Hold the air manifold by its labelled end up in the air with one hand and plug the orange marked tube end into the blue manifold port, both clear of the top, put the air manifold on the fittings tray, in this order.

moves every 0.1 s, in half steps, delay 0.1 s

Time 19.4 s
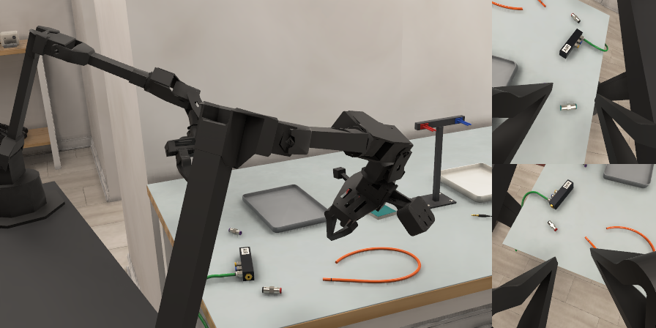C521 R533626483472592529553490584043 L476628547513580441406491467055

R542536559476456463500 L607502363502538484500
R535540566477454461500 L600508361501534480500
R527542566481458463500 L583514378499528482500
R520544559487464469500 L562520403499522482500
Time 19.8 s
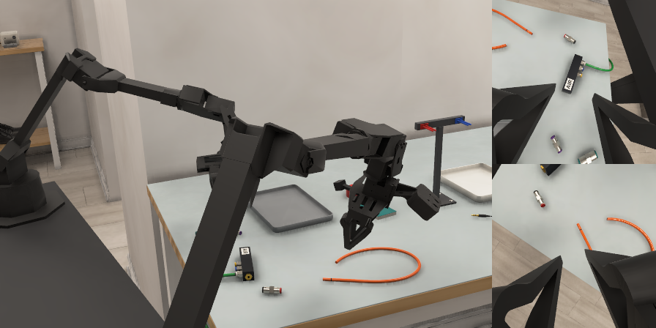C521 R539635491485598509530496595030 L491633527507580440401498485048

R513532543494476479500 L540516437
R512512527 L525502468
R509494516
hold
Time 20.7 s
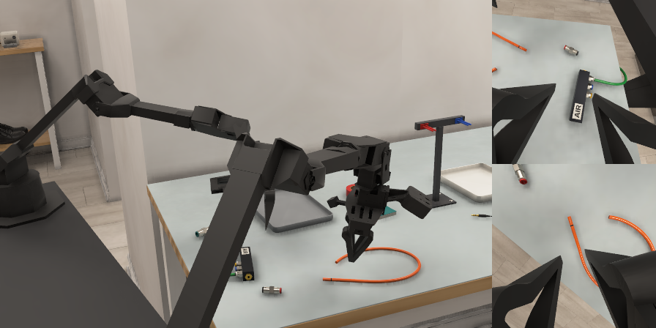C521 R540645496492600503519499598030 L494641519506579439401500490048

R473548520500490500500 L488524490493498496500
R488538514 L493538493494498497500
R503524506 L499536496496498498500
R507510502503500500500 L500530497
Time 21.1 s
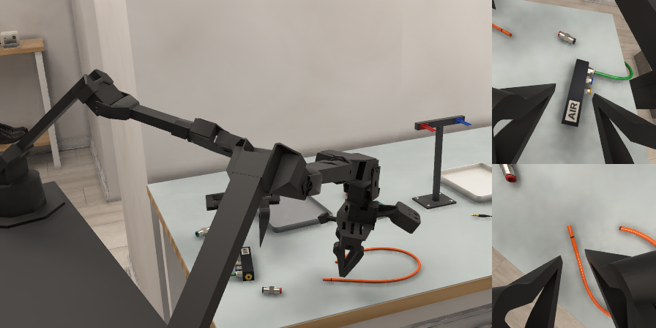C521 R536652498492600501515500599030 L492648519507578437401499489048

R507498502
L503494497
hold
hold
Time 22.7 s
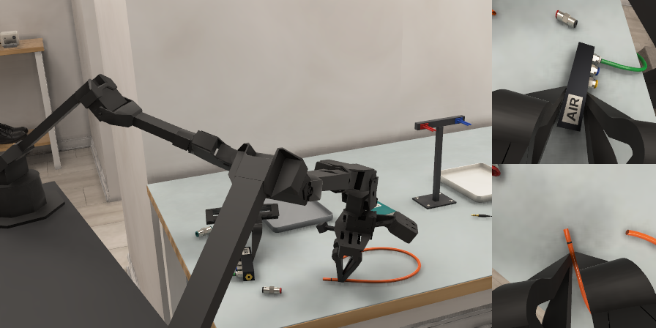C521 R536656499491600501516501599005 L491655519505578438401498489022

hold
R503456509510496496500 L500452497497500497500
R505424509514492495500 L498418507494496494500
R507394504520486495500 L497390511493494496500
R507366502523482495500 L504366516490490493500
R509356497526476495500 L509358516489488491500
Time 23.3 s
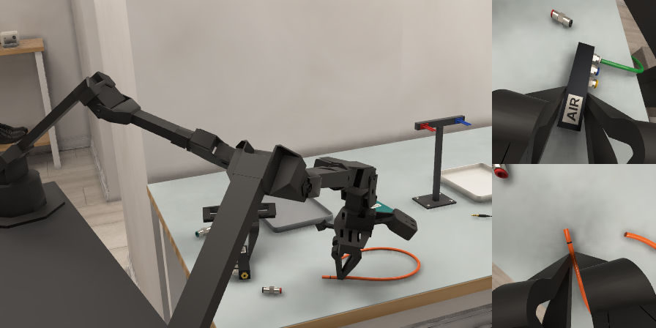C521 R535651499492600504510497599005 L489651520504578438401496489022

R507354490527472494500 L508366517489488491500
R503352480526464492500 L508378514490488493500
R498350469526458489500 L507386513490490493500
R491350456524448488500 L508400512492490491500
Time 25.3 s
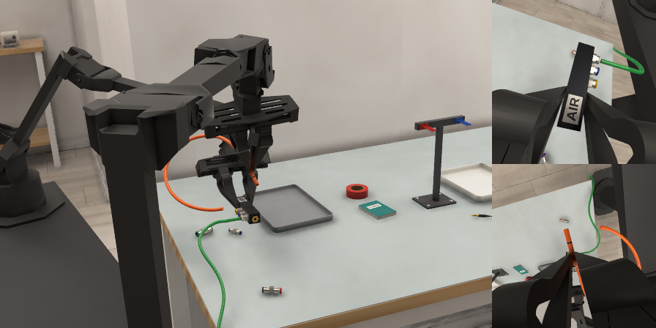C521 R491590483500596529413514453005 L492628525520576438407495464022

R388502576512410466500 L522390479498492486500
R396504579514414468500 L518388481496492487500
R404506579514416471500 L516386482496492487500
R422506577512420472500 L513386482498492486500
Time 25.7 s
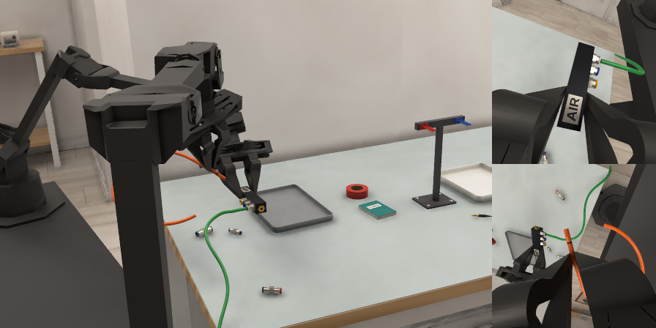C521 R472594495501594533456530415005 L494621523523576440409495458022

R439506572511422473500 L510386485
R464504564509426475500 L505390485
R489500555508432479500 L500394489498500486500
R512496544506438480500 L496402490
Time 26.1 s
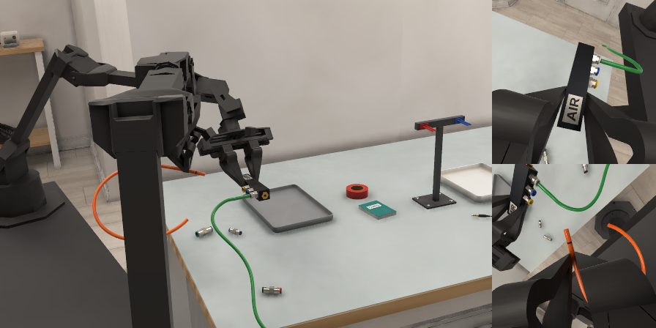C521 R465597503500594534495534406005 L495615522525577441410496456022

R529492533503444483500 L492406491498502486500
R545488524503452486500 L488416490500506486500
R552482517502462487500 L483424491500508486500
R548478510503474492500 L482432492
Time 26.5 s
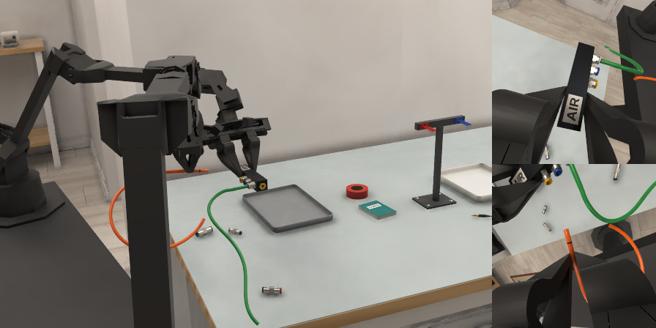C521 R470600508498595532531532410005 L493610523525577442410497457022

R539476507502484496500 L482438495499508487500
R525476504 L485444495
hold
hold
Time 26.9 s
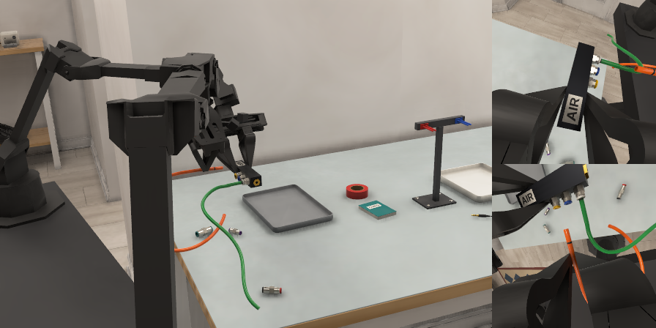C521 R475599508498595531538529412005 L492609523524578442409498460022

hold
L496446493497502489500
hold
hold
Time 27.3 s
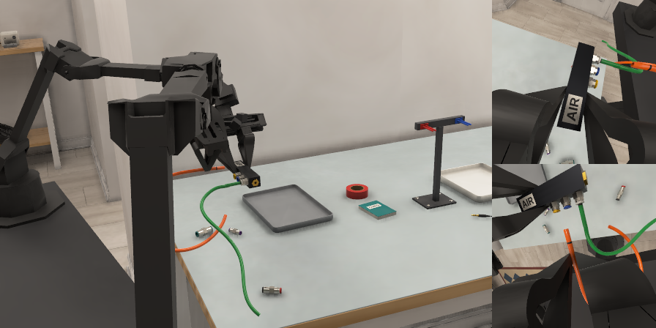C521 R475599507497595530538529412005 L492609523524578442409498460022

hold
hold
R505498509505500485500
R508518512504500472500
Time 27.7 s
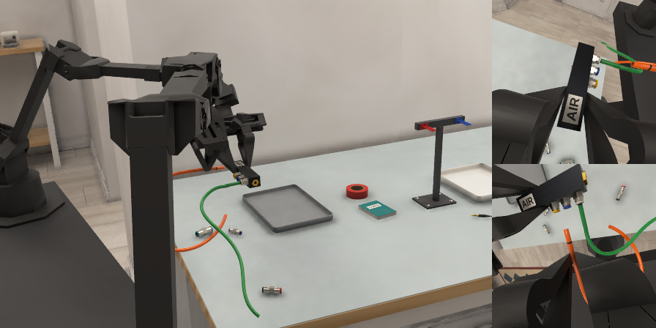C521 R475599508499595531538529412005 L492609523524578442408498460022

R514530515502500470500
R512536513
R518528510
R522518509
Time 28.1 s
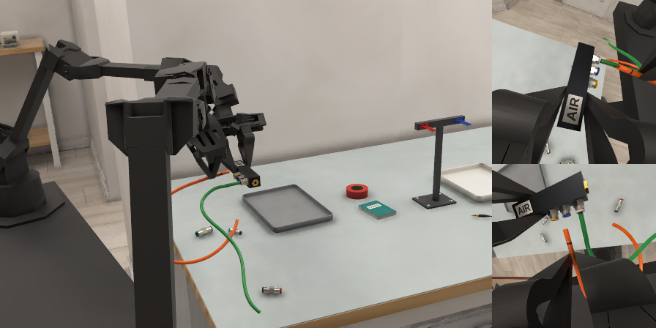C521 R477605509510595530542523412005 L492609523524578442408498460022

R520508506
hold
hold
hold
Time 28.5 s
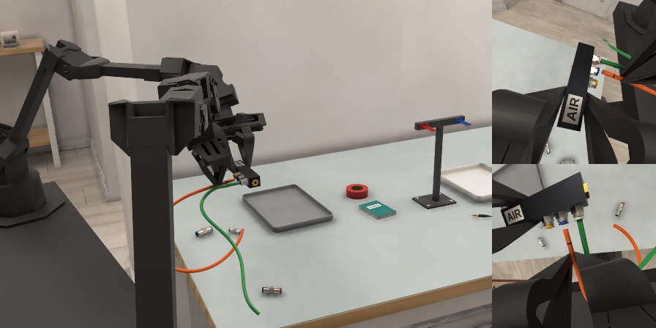C521 R479608510511595530541523412005 L492609523524578442408498460022

hold
hold
hold
hold
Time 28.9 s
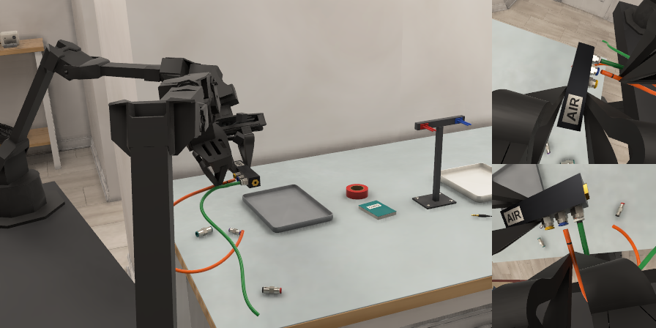C521 R479608510511595530541523412005 L492609523524578442408498460022

hold
hold
hold
R506480506497498506500
R507474507491498511500 L496448493
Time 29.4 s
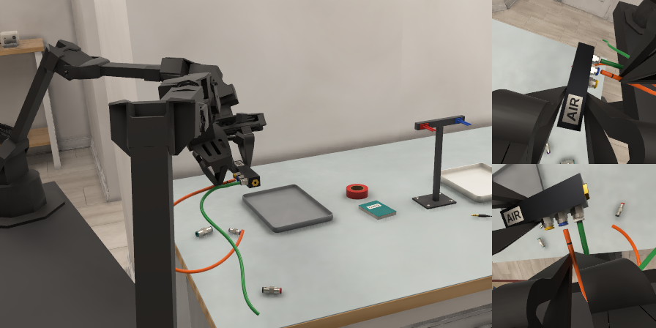C521 R479609510509596528542522412005 L491609523524578442408498460022

R508466509485498517500
R508464509484498518500
R506470506488500514500
R504474504
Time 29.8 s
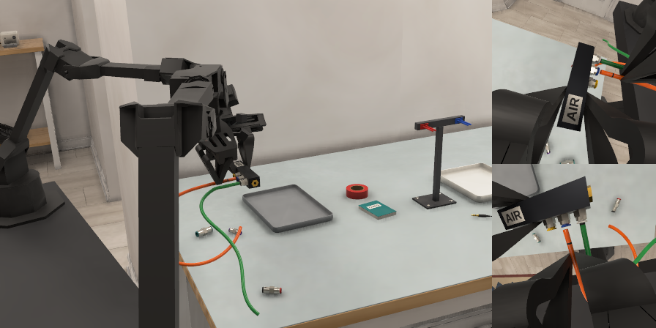C521 R479607510501598519541516410005 L491609523524578442408498460022

hold
hold
hold
hold
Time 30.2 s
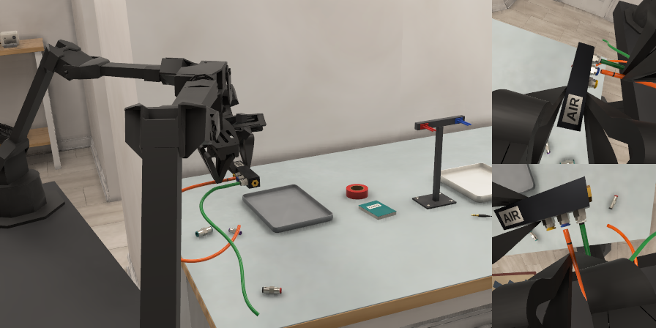C521 R479607510500599517541515410005 L491609523524578442408498460022

hold
hold
hold
R505482509506502500500
R507486510506504497500
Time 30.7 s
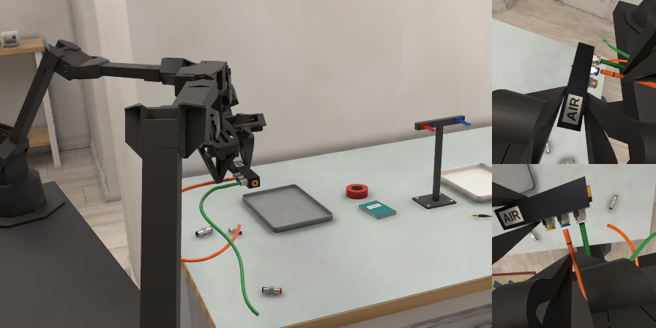C521 R479607510500599517541515410005 L491609523524578442408498460022

R510488510
R511486512
R510484510
R511482509507502496500
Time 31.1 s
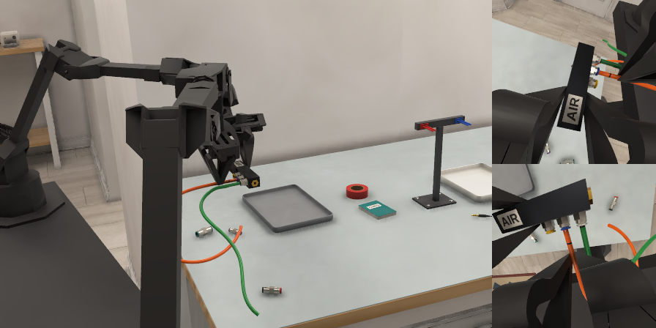C521 R480608510501599516540515409005 L491609523524578442408498460022

R511480509
hold
R507480507507502499500
hold
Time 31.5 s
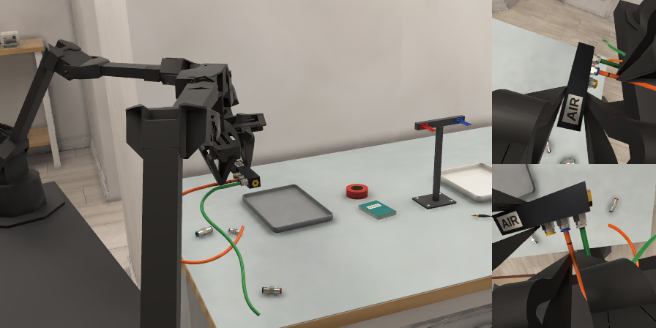C521 R481608511502599517540514409005 L492609523524578442409499460022

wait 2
R515474505506504500500 L493450481497506489500
R530470502508506500500 L488456470497510489500
R548470501509508497500 L477458453499516490500
R569470503510510496500 L466458435499520490500
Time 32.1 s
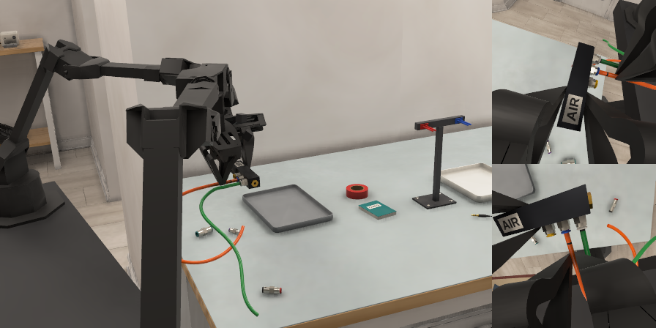C521 R481608511502599517539515409005 L491609523524578442408500461022

R586470501509514497500 L457460417500528489500
R600470498510520499500 L450460401502534484500
R602468497509520497500 L448460398502534487500
R602468500 L448460401500530492500
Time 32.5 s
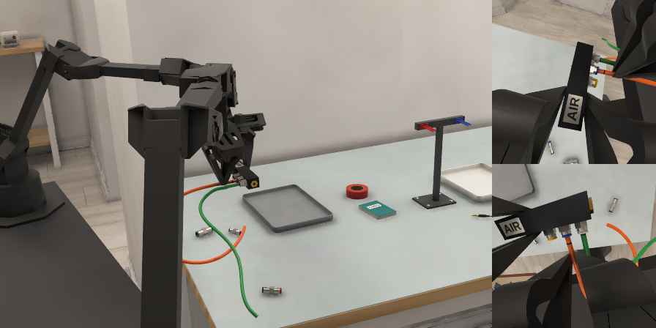C521 R482608510500599517539515409005 L491609523524578443407503464022

R600468501509518492500 L448460401497526494500
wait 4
R612466502512520489500 L442464395494526497500
R622464500512522489500 L437464389496528498500
R629462499513524488500 L431464384494528500500
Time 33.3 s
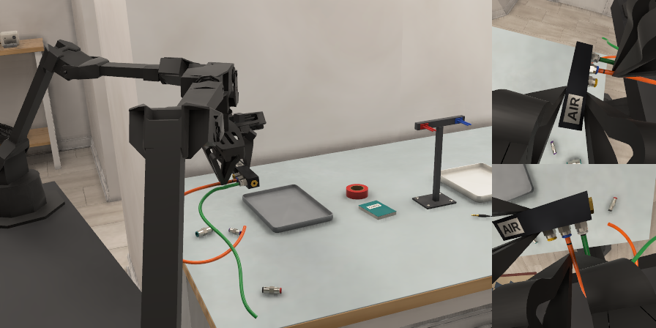C521 R482608510499599516539515409005 L491609522524579443406504465022

R637462499513526488500 L428464378
R633462498512526489500 L431466378496530498500
R632464497512528492500 L433466376496530496500
R630464498513528490500 L433466377496530496500
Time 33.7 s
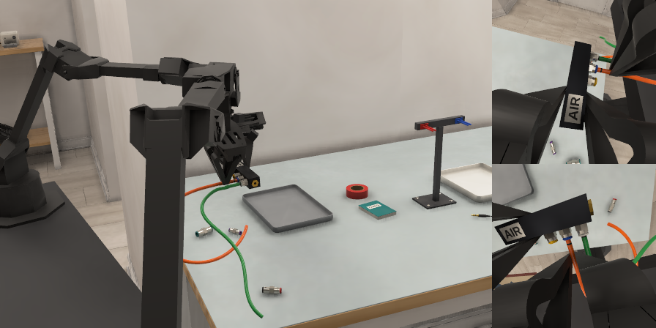C521 R482608510500599516538515409005 L491609522524579443406504465022

R632464499513528488500 L431466378496528498500
R629464499513526488500
R626464499 L428466378496530498500
L428466378496532498500
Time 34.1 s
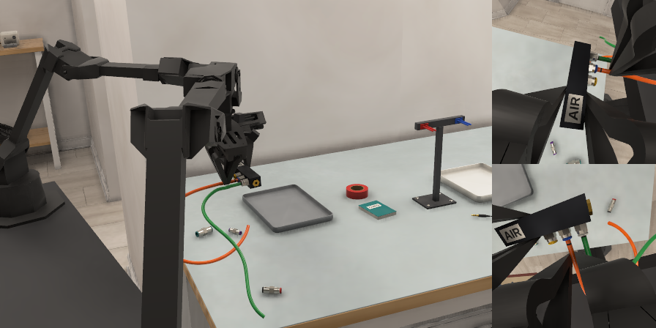C521 R483608510499599516537515408005 L492609522525579444407504465022

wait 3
R629462499513520488500 L423464372494534500500
R632462499513518485500 L417464369493536501500
R634460499513516485500 L413464365
R640460500515518483500 L410464362491538503500
R639460498513522485500 L410464359493540501500
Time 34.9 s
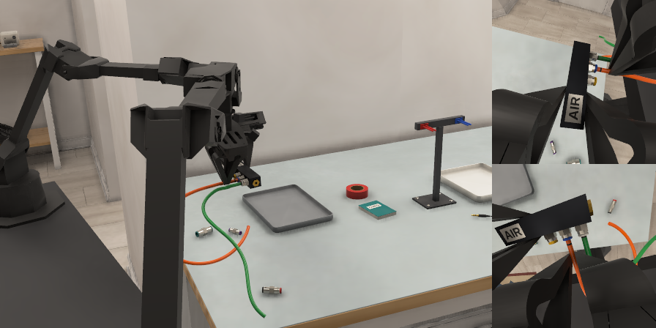C521 R483608510499599516540515410005 L491609522524579444406504465023

R640460497513524488500 L411464356
R639460498513522488500 L412462358
R637460499513522485500 L412462360
R640460500 L415462360
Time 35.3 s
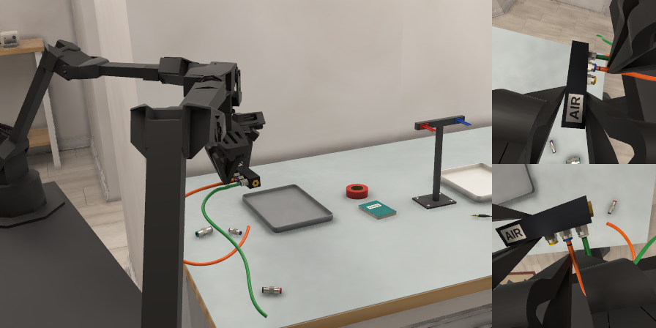C521 R483608510499599516542515410005 L491609522523579443406503466023

R642460498515526486500
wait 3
R640460500513524485500 L412462358
R640460500515520483500 L411460356491536503500
R639460501515518483500 L408460359490536504500
R639460504516516482500 L409460360490536507500
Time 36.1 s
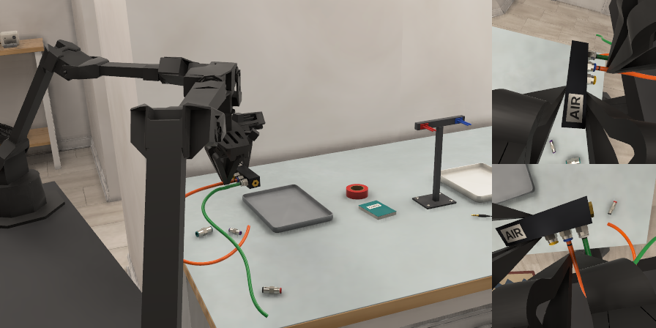C521 R483608510499599516544514411005 L490609522522579443406503467023

R636460504 L409460360490536504500
R636460504515520483500
R633462501 L417462361492536500500
R634462499515524486500 L416462359493536498500
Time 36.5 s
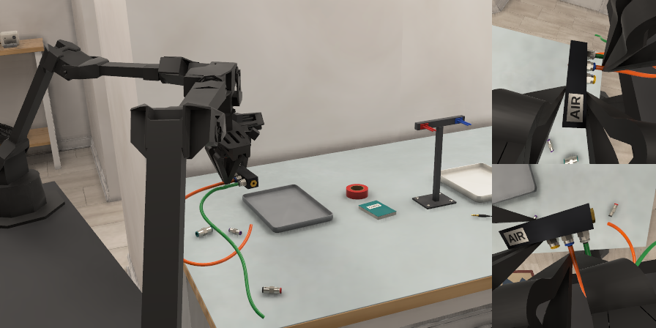C521 R483607510500599516545514412005 L489609522521579443406501467023

hold
L417462361492534500500
R633460501
hold
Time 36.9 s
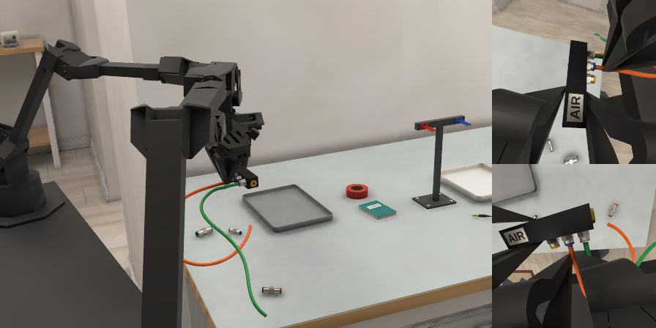C521 R483607510500599516545514412005 L489609522521579443406501467023

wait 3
R624464501513524488500 L427460371492530500500
R615466502513522488500 L437458381493524498500
R602466503513520490500 L446456394493520498500
R586466504 L454456408493514498500
R568466505512516492500 L468456426493510496500
R549468506510514493500 L482456446493506496500
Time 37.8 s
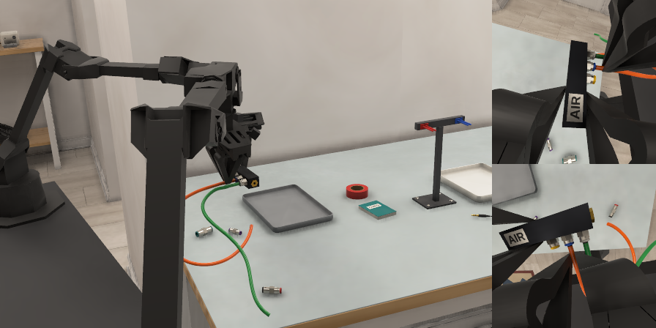C521 R484607510501599517544515412005 L490609522522579443407500464023

R531468506510510496500 L492456466493502493500
R511470506510508496500 L505454485495496491500
R494470506509504497500 L515454505495492491500
R476470504507500499500 L525454523495486491500
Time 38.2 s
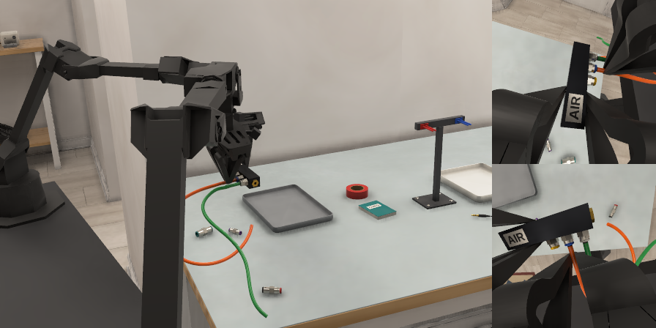C521 R484607511502598517542515411005 L491608522523579443408500462022

R463472502507496502500 L531454539496484490500
R455472502 L540456551496482490500
R452472502506494503500 L540456553497482489500
R450472500
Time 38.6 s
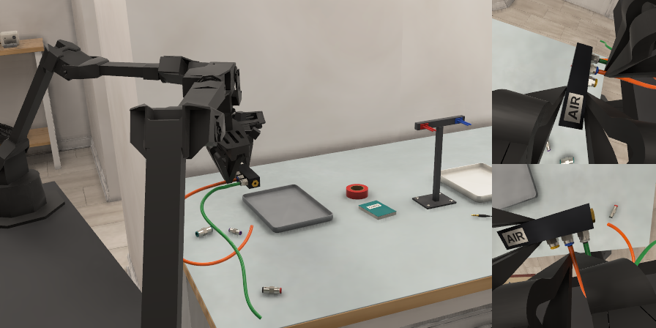C521 R484607511503598518541515410005 L491608523524579444409499460022

hold
hold
R476468504507496502500 L522456523496492490500
R498466507508498500510 L511454500496498490500
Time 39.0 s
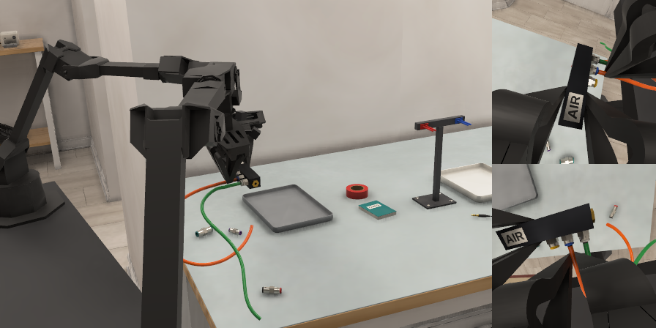C521 R484607511503598518541515410005 L491608523524579444409499459022

R503464509508500500508 L509452495
hold
R507470507507500499500
R507472504
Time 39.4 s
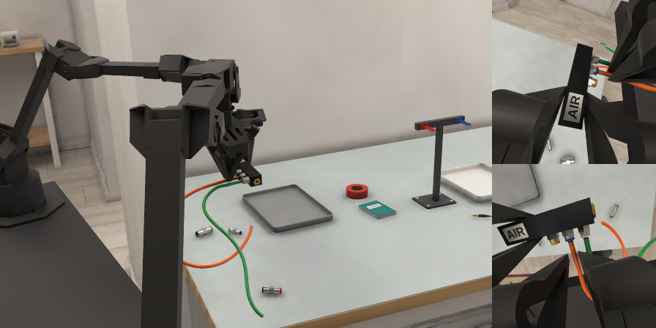C521 R484606512502598519541516410013 L492607523525579444409499459022

R503460503507500499500
R499444499
R499420493
R495396489510498499506 L506456494
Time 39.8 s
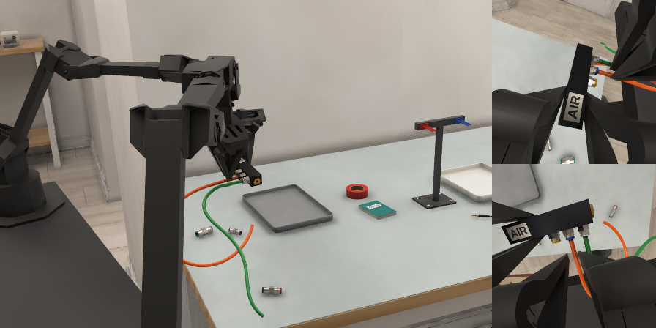C521 R484603511502598518541515410013 L492607523525579444409499459022

R482376490518498499500 L517448517496494490500
R469366491528498501508 L530438549495486489500
R452376493535498502500 L547442590496474490500
R442394494538498502504 L564450632496466490500
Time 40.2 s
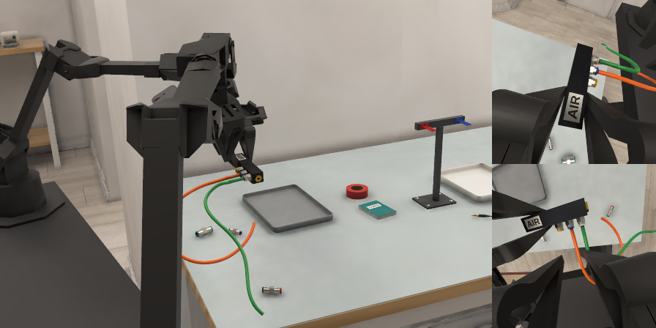C521 R481591510502597524541521411027 L494606527527578444411499455022

R442420494534498501500 L571456656497460489500
R449440493530498502500 L569468663497458489500
R466454493 L561488660497458491500
L550504654496460493500
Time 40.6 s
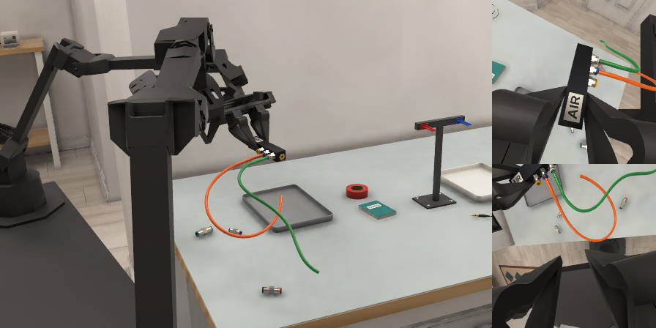C521 R473584510501593537542533415031 L504605551540578451422501437022

L545522650496462493500
L541540645496462493500
L536562634496464493500
L529580618497468491500
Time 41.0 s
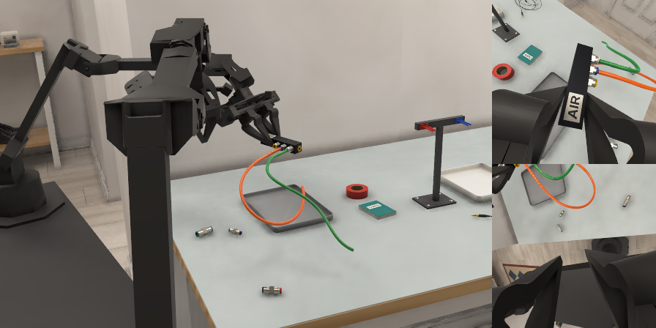C521 R473584510501593537542533416031 L511613573550576459436501423022

L521598595499478493500
L518610571500486494500
L513606546
L512588527
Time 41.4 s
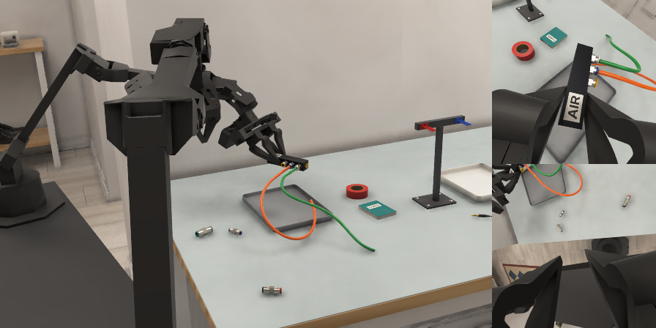C521 R473584510501593537542533416031 L513632586554576464443502418022

L510552513
hold
L508492506
hold
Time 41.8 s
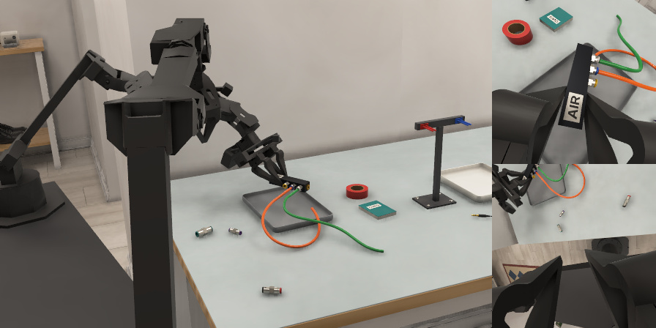C521 R473584510501593537542533416031 L514641587554576464444501417022

L507486507
L501512507499498493500
L494544508500496492500
L493558510
